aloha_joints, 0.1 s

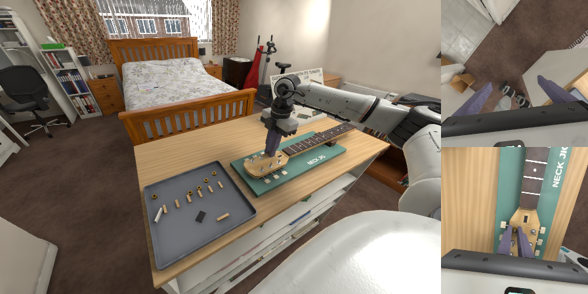R joints 80 77 -76 94 -92 94 112, 434 -471 64, 0 0 -100, -100 10 0, 15. L joints 121 59 -102 99 -72 101 -92, 439 322 202, 0 0 -100, 74 -68 0, 128. Torso joints 365. Base. Camera 142 -47 467, 66 -42 -62, -54 -84 0
[2.104, 1.028, -1.788, 1.729, -1.259, 1.770, -1.611, 1.00, 1.402, 1.336, -1.328, 1.634, -1.606, 1.648, 1.959, 0.11, 0.365, 0.000, 0.000, 0.000]

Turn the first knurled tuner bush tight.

[2.104, 1.028, -1.788, 1.729, -1.259, 1.771, -1.610, 1.00, 1.427, 1.336, -1.357, 1.635, -1.603, 1.644, 2.465, 0.00, 0.365, 0.000, 0.000, 0.000]
